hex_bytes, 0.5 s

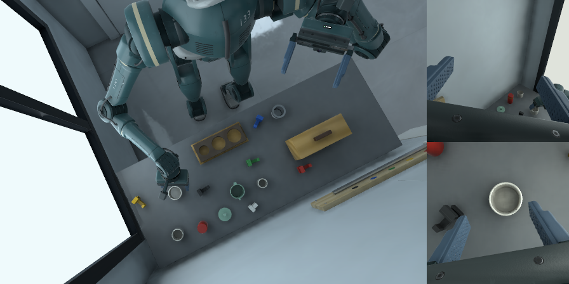R -157 1122 -48, 1 91 -41, -100 1 1, 78. L 217 636 231, -35 7 -93, -91 20 36, 110. Base. Camera 1213, -1 99 12, 100 1 0

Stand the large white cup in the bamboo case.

7FD8839E17C97E48085BD800800800800800800000800800800
